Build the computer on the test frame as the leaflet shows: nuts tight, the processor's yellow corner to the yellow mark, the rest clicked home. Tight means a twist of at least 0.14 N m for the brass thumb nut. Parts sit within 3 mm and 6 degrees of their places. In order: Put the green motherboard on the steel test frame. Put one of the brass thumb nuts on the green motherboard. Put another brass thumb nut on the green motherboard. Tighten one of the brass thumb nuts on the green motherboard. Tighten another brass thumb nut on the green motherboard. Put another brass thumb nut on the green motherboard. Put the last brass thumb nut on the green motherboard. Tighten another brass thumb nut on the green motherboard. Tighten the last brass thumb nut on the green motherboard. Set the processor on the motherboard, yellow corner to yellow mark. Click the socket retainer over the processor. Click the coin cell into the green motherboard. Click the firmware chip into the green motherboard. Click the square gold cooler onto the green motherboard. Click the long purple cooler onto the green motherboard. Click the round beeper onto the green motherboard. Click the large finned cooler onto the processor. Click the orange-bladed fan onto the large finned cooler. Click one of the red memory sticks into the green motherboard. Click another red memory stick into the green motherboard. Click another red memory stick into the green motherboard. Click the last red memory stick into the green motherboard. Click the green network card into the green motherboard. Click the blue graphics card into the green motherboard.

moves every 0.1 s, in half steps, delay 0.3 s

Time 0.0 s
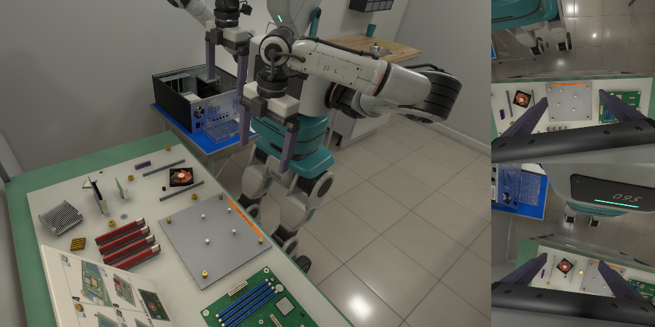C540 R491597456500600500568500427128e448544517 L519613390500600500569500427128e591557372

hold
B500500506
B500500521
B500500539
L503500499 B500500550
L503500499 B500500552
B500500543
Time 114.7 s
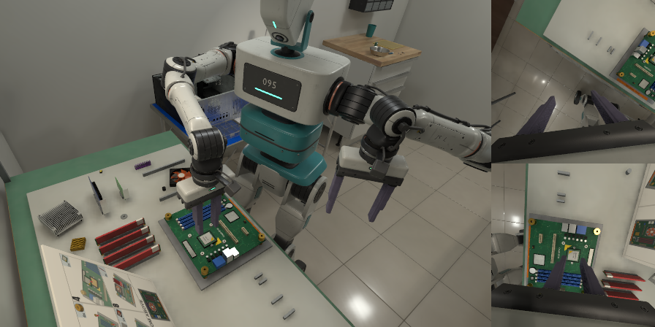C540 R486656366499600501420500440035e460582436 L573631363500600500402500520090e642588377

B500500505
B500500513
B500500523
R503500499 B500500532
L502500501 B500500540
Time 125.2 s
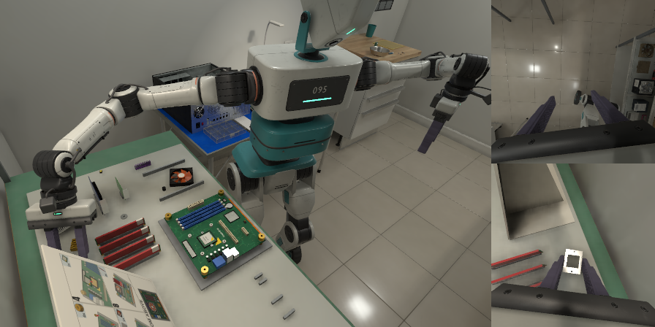C540 R406671343508591459402500482043e420607444 L661631443500600500434500425090e682588511

R500506500
R500504500500500500510
R501502498500500500506
hold
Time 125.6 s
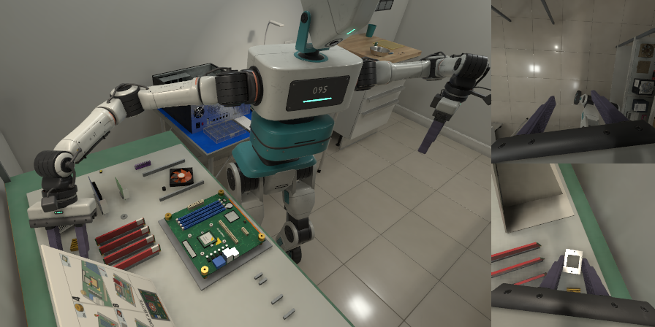C540 R406673343508591459402500482043e420607444 L661631443500600500434500425090e682588511

hold
hold
R500500500
hold
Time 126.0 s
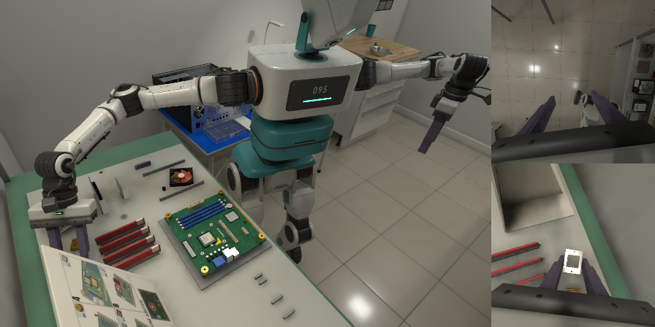C540 R406674343508591459402500482052e420607443 L661631443500600500434500425090e682588511

hold
R500486500
R500474500504500501500
R500476500524500505500
R500484500546500508505
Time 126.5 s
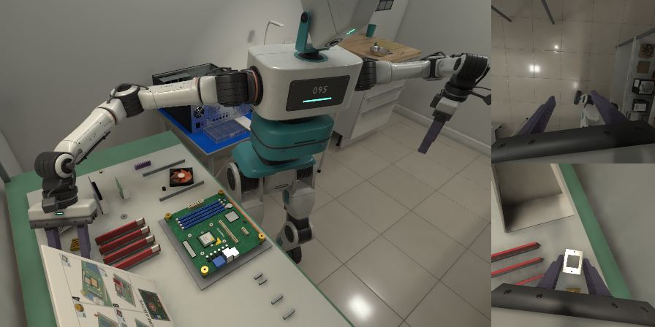C540 R406674343508591459402500482049e420607443 L661631443500600500434500425090e682588511

R501488498556500510500
R500490500554500511500
R501502503532500506500
R499516502
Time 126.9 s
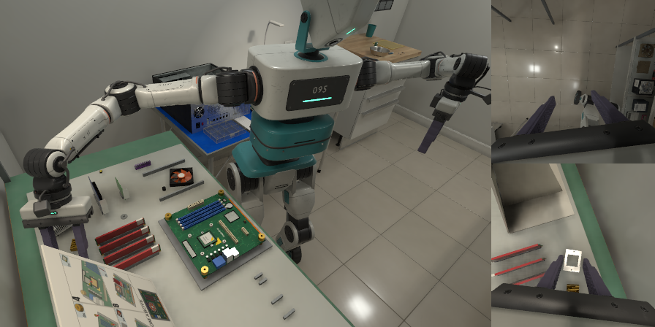C540 R406669343504598481402501482049e421598426 L661631443500600500434500425090e682588511

R497516503502500501500
hold
hold
R501500498
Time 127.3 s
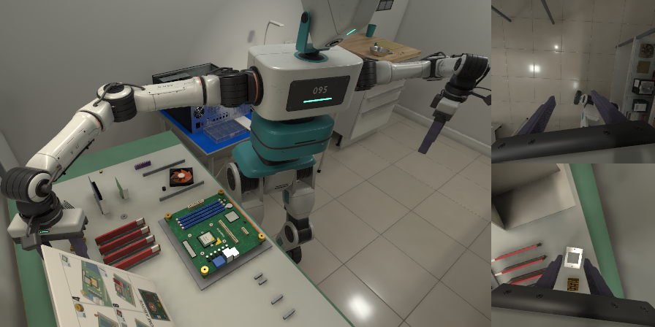C540 R406670343500600500402500482054e424594416 L661631443500600500434500425090e682588511

hold
hold
hold
R500508500
R500516500
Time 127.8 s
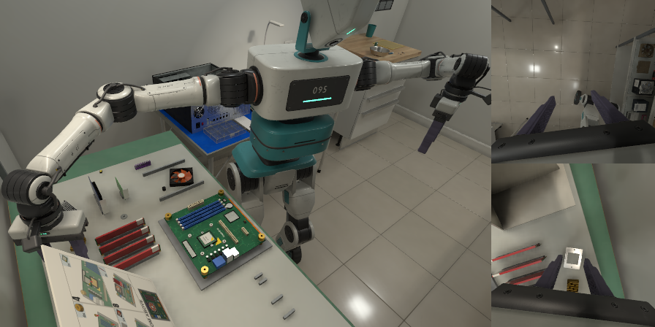C540 R406670343500600501402500482054e424594415 L661631443500600500434500425090e682588511

R500518500
R502516501
R503512499497500501500
hold
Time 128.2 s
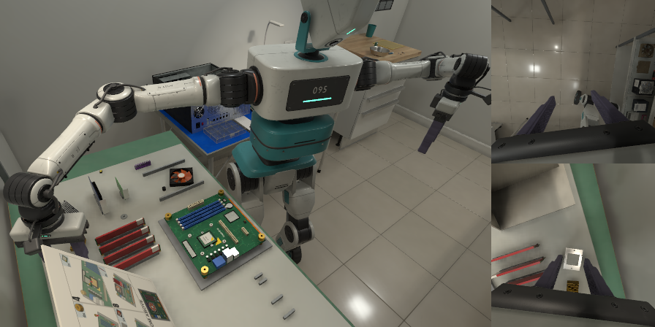C540 R406673343500600501402500482054e424594415 L661631443500600500434500425090e682588511

R498502499
hold
R500502500500500500460
R499500502500500500460
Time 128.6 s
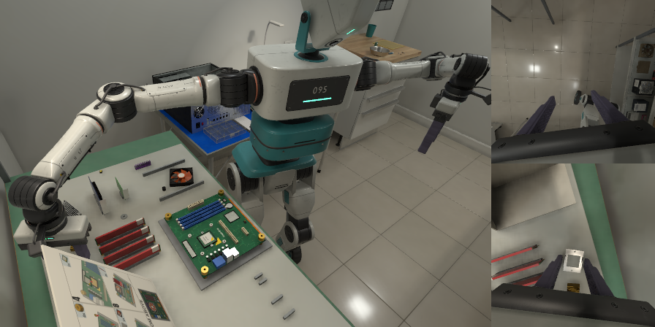C540 R406674343500600500402499482054e424595415 L661631443500600500434500425090e682588511

R499500502500500500460
R500500500500500500460
R501500498500500500490
R500500500500500500490
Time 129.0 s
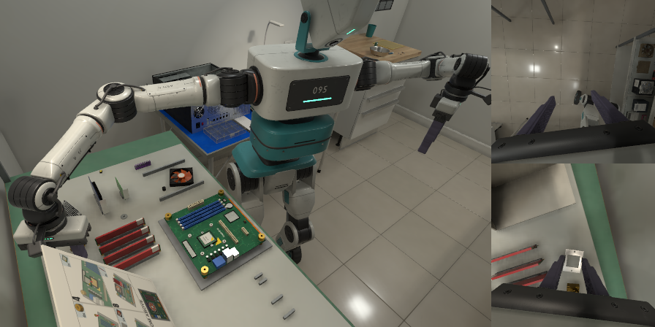C540 R406675343500600500402500482043e424595415 L661631443500600500434500425090e682588511

R500500500500500500490
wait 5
R500488500
R503474503
R519454512500498500500
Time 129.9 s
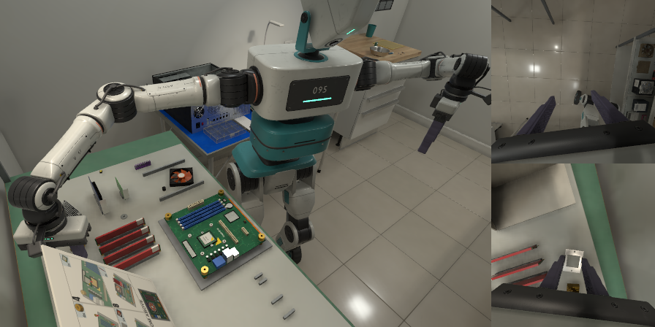C540 R406675343500600500402500482043e424595415 L661631443500600500434500425090e682588511

R538440524500492500500
R559442537501488498500e488520547
R576458546503486499500e489524543
R590476549503484499500e491520544
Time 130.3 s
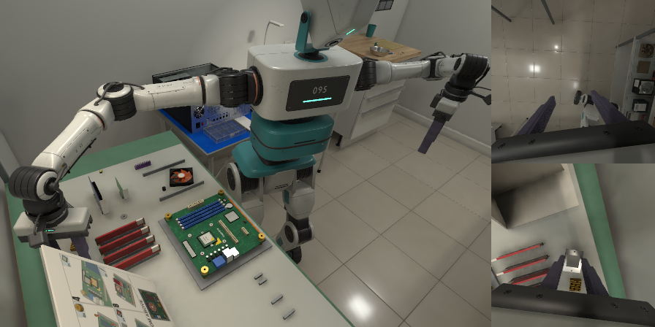C540 R411665346499600499402499479043e422595421 L661631443500600500434500425090e682588511

R596490550503482499500e493514538
R600498545503482499500e496510526
R603500539501482496500e498508514
R605502534501482496500
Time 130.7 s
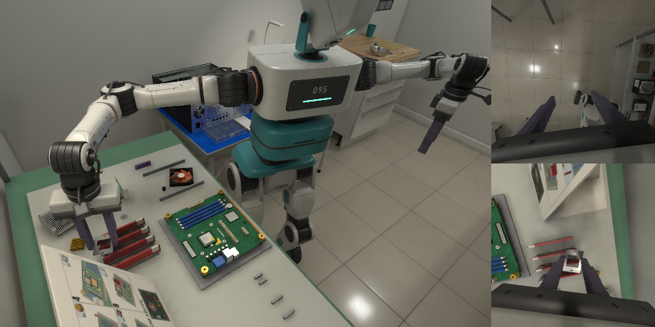C540 R429659356499600499405499468043e420600430 L661631443500600500434500425090e682588511

R608502526503482499500
R608502520503482499500
R608504516501484496500
R609506514501484496500
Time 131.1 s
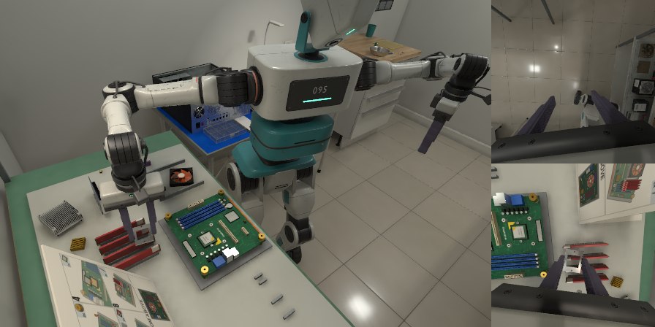C540 R451659363499600499410498456043e420600431 L661631443500600500434500425090e682588511

R608510511501484498500
R600512508501486498500
R584514506501488498500
R550520503
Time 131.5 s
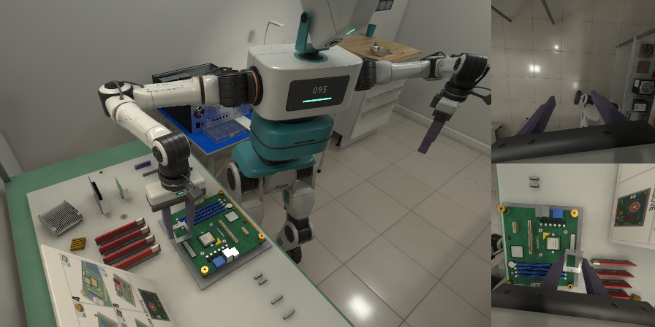C540 R472660365499600499416499446043e421597423 L661631443500600500434500425090e682588511

R517522500
R500514500
R498506499
hold
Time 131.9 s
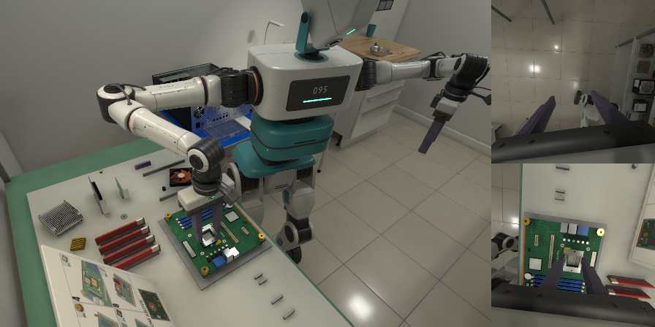C540 R487664366500600500420500440043e426593411 L661631443500600500434500425090e682588511

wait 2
R498500499
R496502499498498499500
R496504499
R497508501
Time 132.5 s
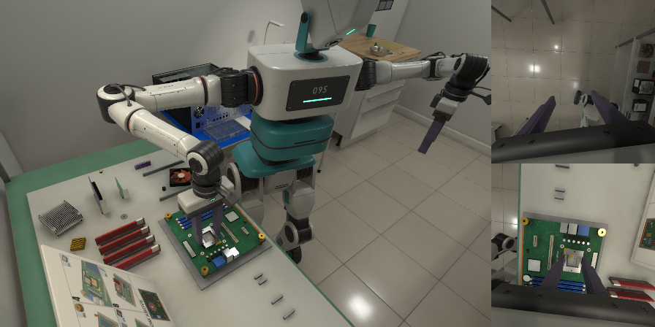C540 R486665366500600500420500440043e426593411 L661631443500600500434500425090e682589511

R500508500
R500508500
hold
hold
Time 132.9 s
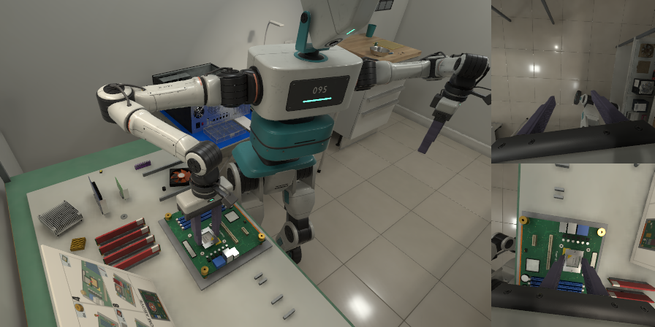C540 R486666366500600499420500440043e426593412 L661631443500600500434500425090e682588511

hold
R500510500
R500520500
R499528502
R499532502
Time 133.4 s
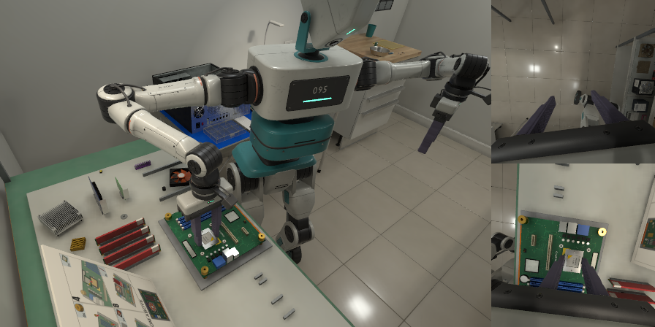C540 R486667366500600499420500440043e426593412 L661631443500600500434500425090e682588511

R499534502
hold
hold
R499516502
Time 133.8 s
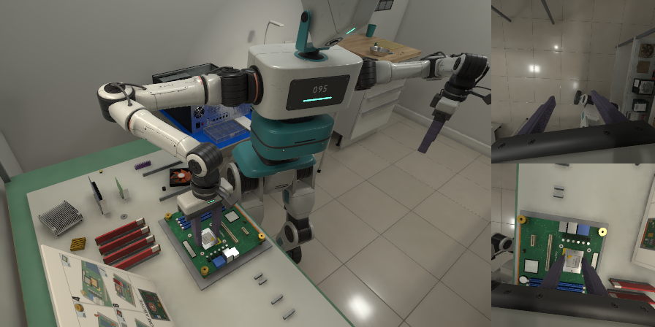C540 R486667366500600498420499440043e425593412 L661631444500600500434500425090e682588511

R499502502
R500500500
R500500500503500499510
R500500500503500499506
hold
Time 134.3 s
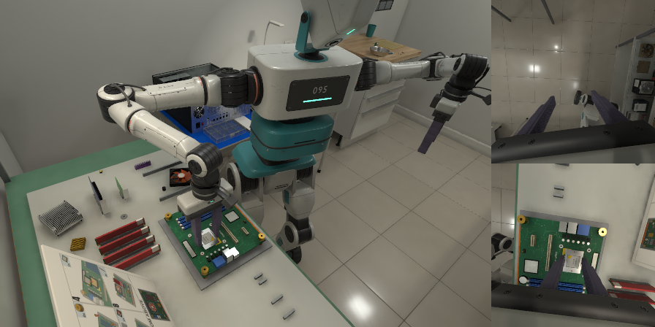C540 R486667366500600498420499440043e425594412 L661631443500600500434500425090e682589511

hold
hold
hold
hold
